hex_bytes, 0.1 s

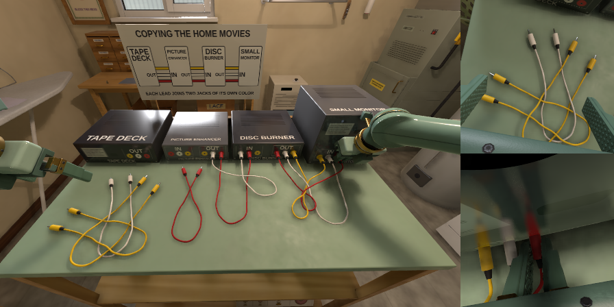R 374 407 437, 1 89 46, 100 -1 0, 11. L -366 281 247, 1 90 43, 100 -1 -1, 110. Base. Head 0 41. Camera 452, 0 66 75, 100 0 0

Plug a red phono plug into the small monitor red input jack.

7E48018008007F4802CE582986583E7F480081A5D1800800800800800
